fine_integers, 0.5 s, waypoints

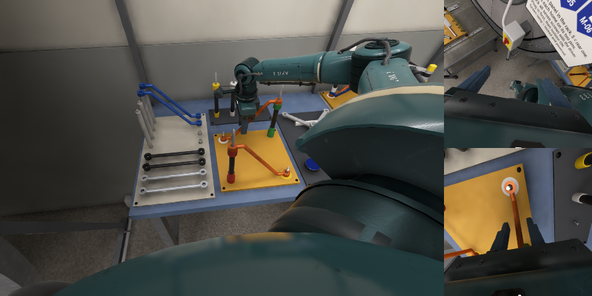R 447 -475 61, -1 0 -100, 82 -58 -1, 36. L 108 322 525, 54 -2 -84, 9 -99 8, 110. Base. Head -42 48. Camera 88 -53 559, 50 -45 -74, -67 -74 0
44717,-47503,6130,-27866,-14399,61,3603,10750,32182,52462,29619,1723,8618,11000,0,0,0,-7328,8382

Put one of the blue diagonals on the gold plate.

45386,-46760,8130,-28629,-12802,51,3603,10734,32178,52518,29618,1724,8619,11000,38,-40,-1,-7304,8379
